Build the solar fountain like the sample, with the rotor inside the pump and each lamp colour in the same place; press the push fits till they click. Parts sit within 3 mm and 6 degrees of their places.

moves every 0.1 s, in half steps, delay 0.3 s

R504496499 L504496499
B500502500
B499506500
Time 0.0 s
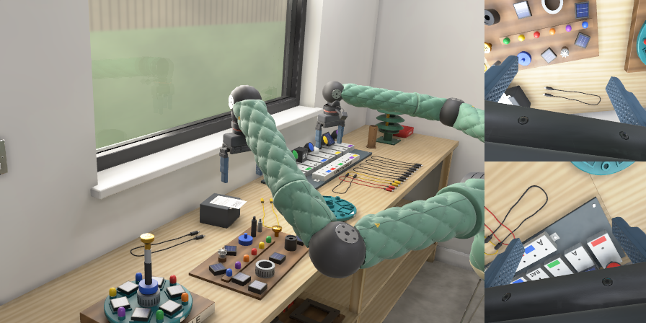C518 R596649761500600500419500441110e722611767 L507628596500600500419500441110e559628495

B497511500
B496517500
R501496496 B495523500
B493528500
B492534500
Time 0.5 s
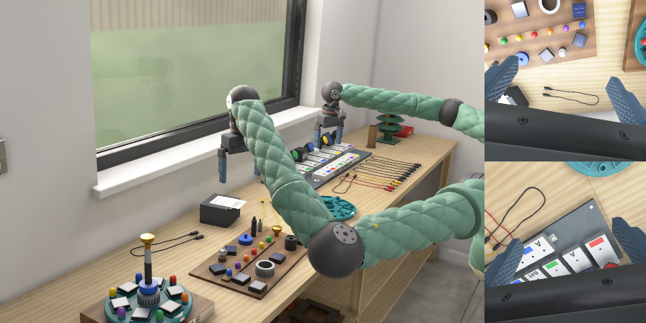C518 R594649759500600500419500441110e720611765 L505628594500600500419500441110e558628494

B491539500
B490543500
B489546501
B489549501
B488551501
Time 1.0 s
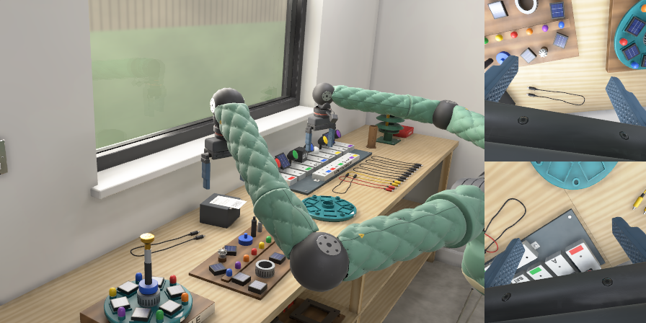C518 R583649746500600500419500441110e710610754 L494628581500600500419500441110e548628482

B488552500
B488554500
B488553500
B487553501
B488551501
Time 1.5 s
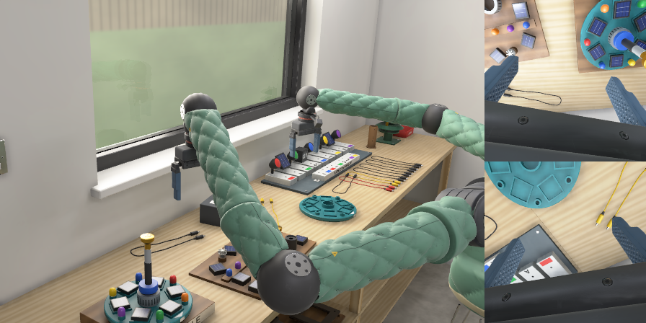C518 R565649726500600500419500441110e693611734 L477628561500600500419500441110e531628462

B488551500
L502496499 B489548500
B490545500
B490542501
B491537500
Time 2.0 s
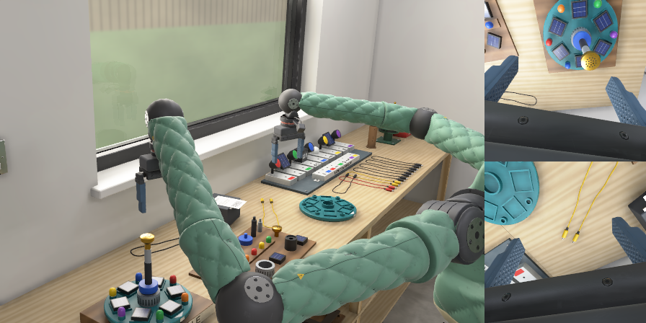C518 R547649705500600500419500441110e675611713 L459628540500600500419500441110e513628441

B493531500
B494527500
B495522500
B496517500
B498510500
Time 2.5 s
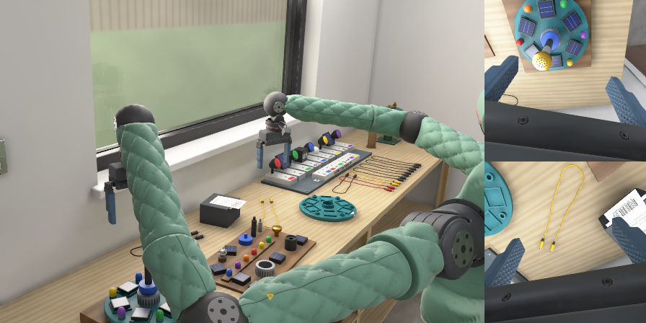C518 R534649690500600500419500441110e661611698 L446628525500600500419500441110e499627425

B499504500
hold
hold
hold
hold
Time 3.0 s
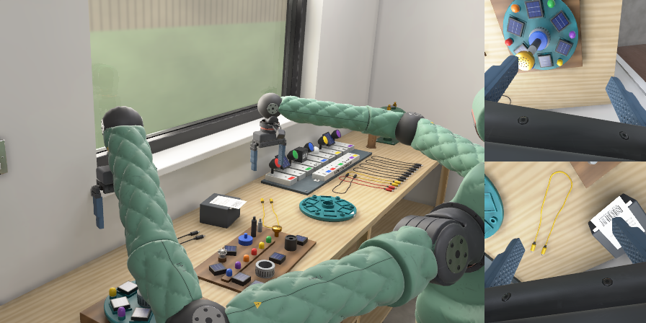C518 R530649685500600500419500441110e656611692 L441628520500600500419500441110e494627419

R501506473500512500500
R503516449500526500500
R506524431500534500500
R506528423500538500460
R505532421500540500460e479516492
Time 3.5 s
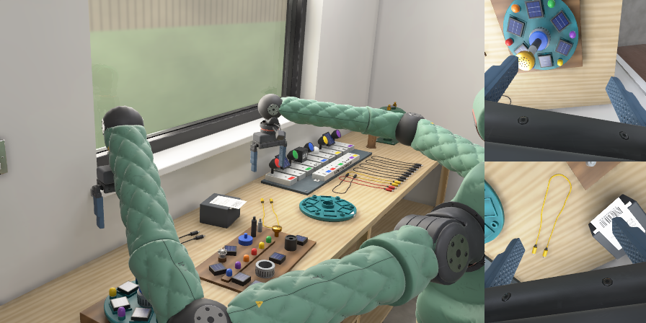C518 R530650682500600500416500445110e656611692 L442628520500600500419500441110e494628419

R503536418500540500460
R504538422500540500460
R504542424499540502460
R503546428499540502473
R503548433500540500500
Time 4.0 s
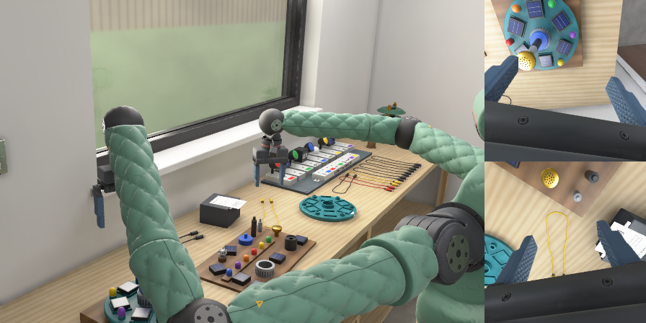C518 R531658665501600500404501473076e654614691 L442628520500600500419500441110e494628419

R503554435500540500500e472526488
R504560437500540500500
R504564447499540502500
R503570457498540501500
R503566474498532499500
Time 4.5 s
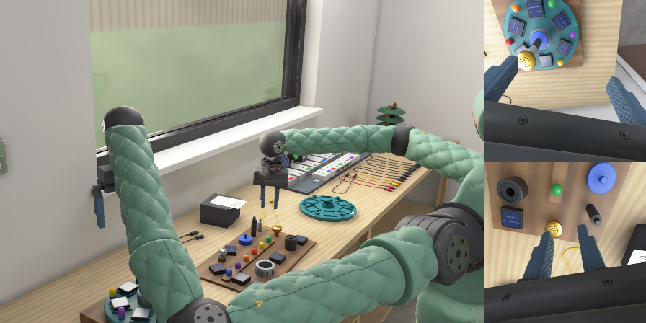C518 R531673645500600501401500513031e650620690 L442628520500600500419500441110e494628420

R504554485500522500500
R504530493500512500500
hold
R502498501
hold
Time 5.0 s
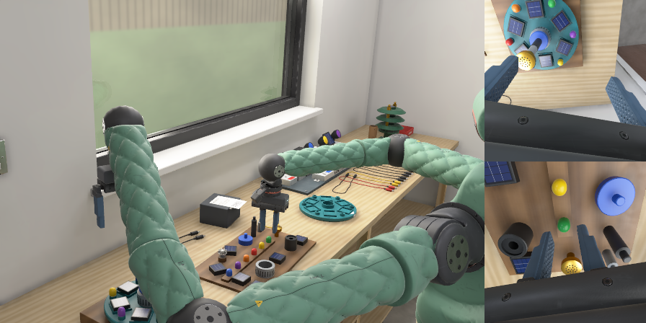C518 R531689637500600500408500539031e647630688 L442628520500600500419500441110e494627420

hold
hold
R502494499
R504492499
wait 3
R502518499e493508496
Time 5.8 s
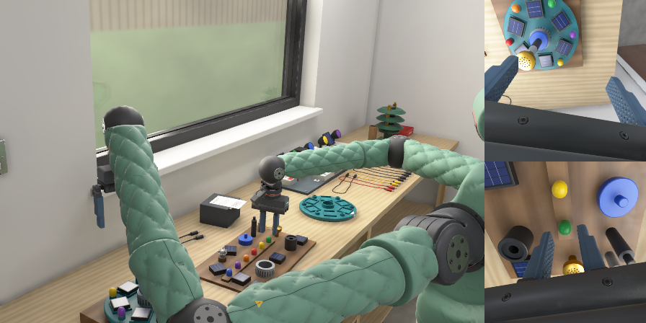C518 R531689637500600500408500540031e647631688 L442628520500600500419500441110e494627420

R504536501501502502500
R504538501
R502526501
R502514499
hold
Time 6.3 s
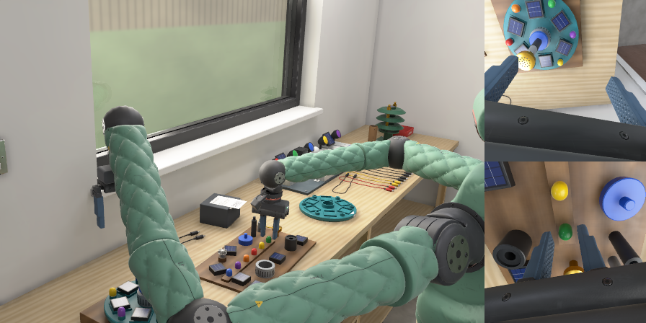C518 R531694637500600500409499541031e647632688 L442628520500600500419500441110e494628420

hold
R502496499500500500470
hold
hold
hold
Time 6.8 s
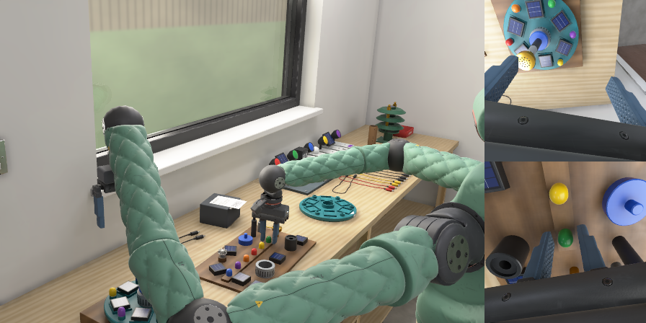C518 R531697637499600500409499541031e647634688 L442628520500600500419500441110e494628420

R502494501
R504472501
R509446505
R530430520
R551430541e542470520
R571446558e567476528
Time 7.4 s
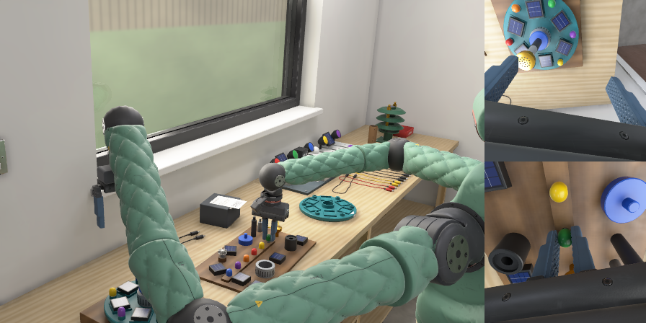C518 R531695637500600500409500541016e647633688 L442628520500600500419500441110e494628420

R584464566e579480531
R587484569
R587484571
R589492571
R589498569e590502520
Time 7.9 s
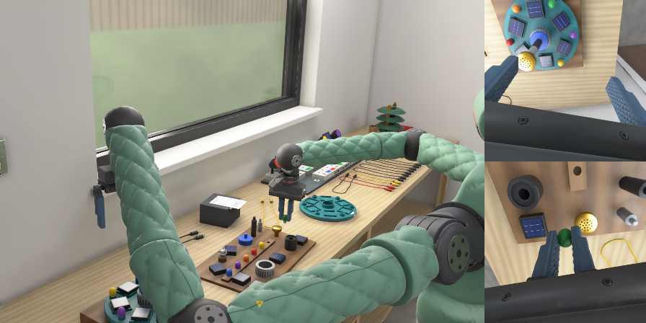C518 R546681649499600500409499541016e662626695 L442628520500600500419500441110e494628419

R589502571
R587504569
R589508571
R587508569e584504504
R585510568
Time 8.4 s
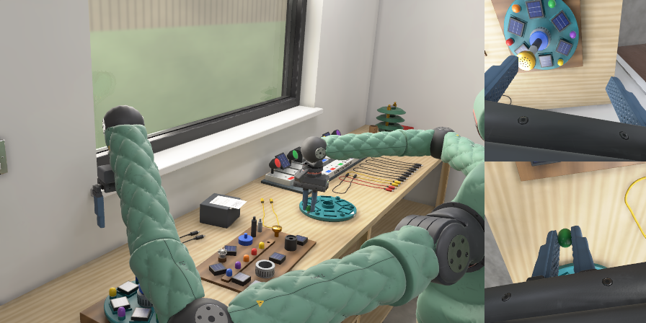C518 R568680667499600500409499541016e688625701 L442628520500600500419500441110e494628419

R585512568
R587518569
R582522565e572508492
R565522551
R546522537
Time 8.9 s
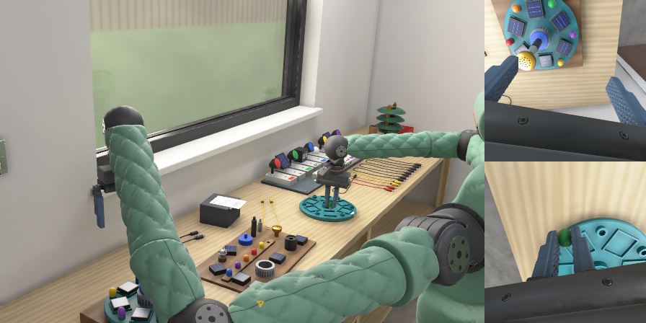C518 R590684685499600500409499541016e714627701 L442628520500600500419500441110e494628420

R524514517
hold
hold
hold
R502504501501498498500
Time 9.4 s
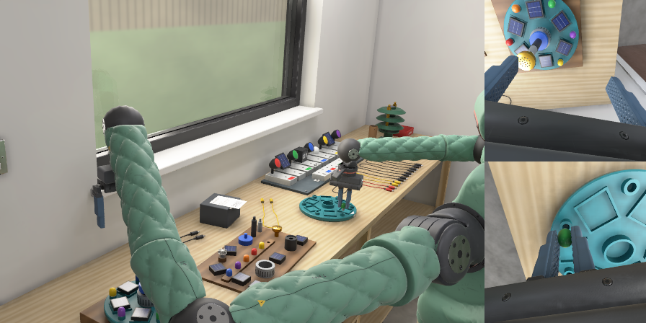C518 R602689695499600500409499541016e729629699 L442628520500600500419500441110e494628419

R500512500
R500516500
R500514500
R502514501
R502516499
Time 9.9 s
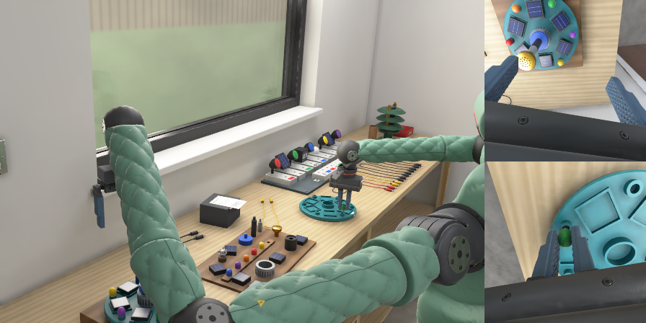C518 R602691695501600501408500540016e729629699 L442628520500600500419500441110e494628420

hold
hold
hold
hold
R502508501
R502516501
